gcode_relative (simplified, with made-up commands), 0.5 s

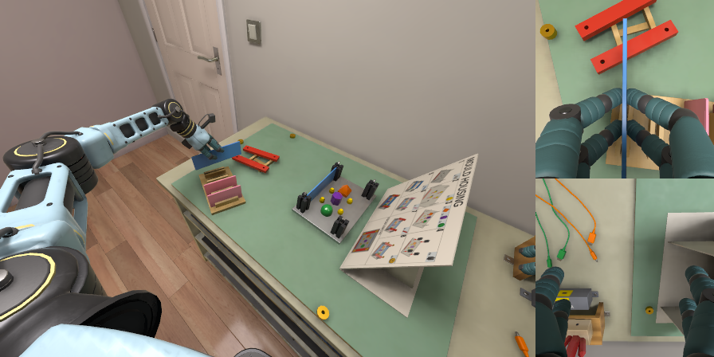R 431 -339 274, 0 0 -100, 24 97 0, 112, tips 19 -66 131, 19 66 131, -19 66 131, -19 -66 131. L 592 481 124, 44 -28 -85, -54 -84 0, 0, tips 19 7 130, 19 -7 130, -19 -7 131, -19 7 131. Base. Head 27 45. Camera 126 38 606, 63 32 -71, 45 -89 0

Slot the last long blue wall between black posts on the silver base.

T1 G91 G1 X0.0 Y-0.4 Z-0.1
T2 G91 G1 X7.1 Y-111.5 Z29.3 A-0.2 B-0.3 C3.3 S0.2
